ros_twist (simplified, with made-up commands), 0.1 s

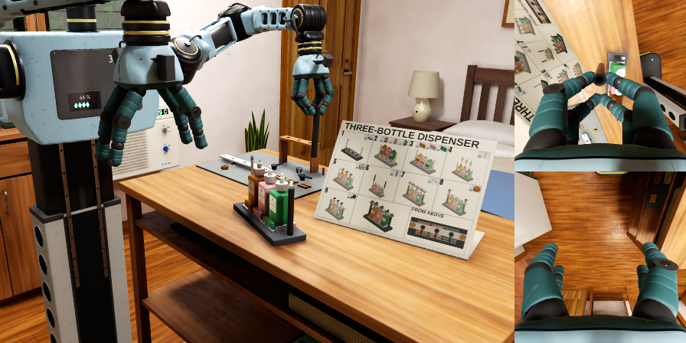R 555 -125 383, 0 0 -100, 0 100 0, 112, tips 19 -66 131, 19 66 131, -19 66 131, -19 -66 131. L 340 448 333, 17 -5 -98, -31 -95 0, 9, tips 18 12 130, 19 -13 130, -19 -4 131, -19 6 130. Base. Camera 1116 -442 548, -70 64 -31, 67 74 1

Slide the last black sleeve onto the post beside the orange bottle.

right_twist: {linear: {x: 0.011, y: 0.000, z: -0.005}, angular: {x: 0.00, y: 0.00, z: 0.00}}
right_gripper: {position: 0.112}
right_thumb: {thumb_x: 0.000, thumb_y: 0.000, thumb_z: 0.000}
right_index: {index_x: 0.000, index_y: 0.000, index_z: 0.000}
right_middle: {middle_x: 0.000, middle_y: 0.000, middle_z: 0.000}
right_ring: {ring_x: 0.000, ring_y: 0.000, ring_z: 0.000}
left_twist: {linear: {x: 0.013, y: 0.000, z: -0.004}, angular: {x: 0.00, y: 0.00, z: 0.00}}
left_gripper: {position: 0.000}
left_thumb: {thumb_x: 0.000, thumb_y: 0.000, thumb_z: 0.000}
left_index: {index_x: 0.000, index_y: 0.000, index_z: 0.000}
left_middle: {middle_x: 0.000, middle_y: 0.000, middle_z: 0.000}
left_ring: {ring_x: 0.000, ring_y: 0.000, ring_z: 0.000}
cmd_vel: {linear: {x: -0.037, y: 0.000}, angular: {z: 0.00}}
